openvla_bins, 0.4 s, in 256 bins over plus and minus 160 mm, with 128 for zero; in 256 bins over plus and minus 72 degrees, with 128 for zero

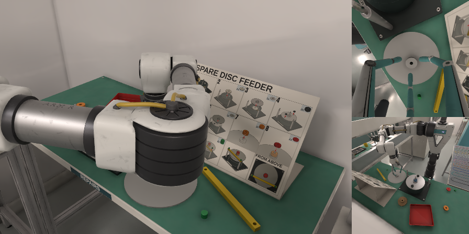R -54 132 881, -1 86 51, 100 2 -1, 57, tips 0 -35 200, 30 18 200, -30 17 200. Base. Camera 627, 0 -86 -51

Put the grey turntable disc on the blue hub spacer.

132 135 128 128 117 122 84 128 128 128 128 128 128 128 128 128 128 128 128
